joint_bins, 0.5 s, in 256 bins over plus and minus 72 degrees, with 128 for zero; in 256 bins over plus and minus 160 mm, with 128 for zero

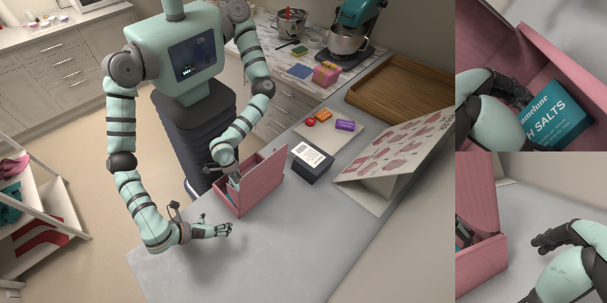R joints 23 36 -5 68 116 -87 4, 478 -274 974, -28 63 -73, 90 44 3, 81, tips 13 -10 103, 18 89 104, 3 89 105. L joints 61 -3 -81 66 47 -88 116, 434 -136 919, 0 0 -100, -100 3 0, 51, tips 13 -6 105, 18 -70 105, 3 -70 105. Torso joints 402. Base. Camera 721 -366 1676, -50 35 -79, 65 76 -7

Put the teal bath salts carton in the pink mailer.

128 128 128 129 128 128 128 255 128 128 128 128 128 128 128 128 128 128 129 128 129 128 127 128 115 129 127 128 128 128 128 128 128 128 128 128 128 128
